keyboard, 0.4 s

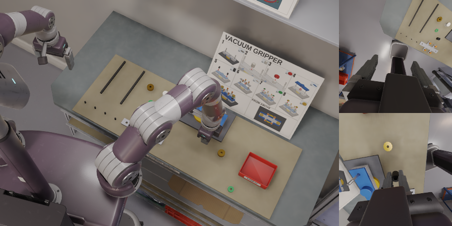R 186 1519 698, 0 100 -1, -48 -1 -87, 19. L -348 1257 858, 0 100 0, 97 0 -25, 94. Base. Camera 1627, 3 88 47, 100 -3 0

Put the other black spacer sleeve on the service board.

R> a2 f66 s4 x4 L> d1
